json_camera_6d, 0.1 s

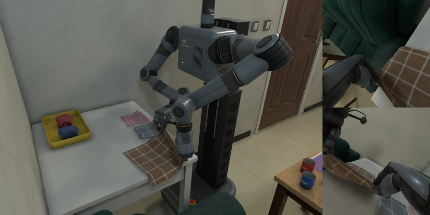R -1 108 1167, -26 97 4, -76 -17 -62, 0, tips 15 40 124, 24 48 124, 6 49 125, -13 47 121. L 78 196 988, -5 52 85, -21 -84 50, 0, tips 10 -54 119, 23 -37 119, 6 -60 130, -13 -48 120. Base. Camera 1477, 0 -89 -46
{"right": {"position": [-0.001, 0.108, 1.167], "rotation": [0.596, 0.194, -0.779, -0.761, -0.173, -0.625], "gripper": 0.000, "thumb": [0.015, 0.040, 0.124], "index": [0.024, 0.048, 0.124], "middle": [0.006, 0.049, 0.125], "ring": [-0.013, 0.047, 0.121]}, "left": {"position": [0.078, 0.196, 0.988], "rotation": [-0.977, 0.151, -0.148, -0.206, -0.842, 0.499], "gripper": 0.000, "thumb": [0.010, -0.054, 0.119], "index": [0.023, -0.037, 0.119], "middle": [0.006, -0.060, 0.130], "ring": [-0.013, -0.048, 0.120]}, "base": [0.000, 0.000, 0.000]}

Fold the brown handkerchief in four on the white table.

{"right": {"position": [0.008, 0.106, 1.173], "rotation": [0.578, 0.198, -0.792, -0.778, -0.160, -0.608], "gripper": 0.000, "thumb": [0.023, 0.079, 0.102], "index": [0.022, 0.025, 0.112], "middle": [0.006, 0.036, 0.117], "ring": [-0.013, 0.047, 0.121]}, "left": {"position": [0.078, 0.195, 0.990], "rotation": [-0.977, 0.152, -0.148, -0.207, -0.841, 0.500], "gripper": 0.000, "thumb": [0.021, -0.078, 0.105], "index": [0.022, -0.028, 0.114], "middle": [0.006, -0.037, 0.117], "ring": [-0.013, -0.048, 0.120]}, "base": [0.000, 0.000, 0.000]}
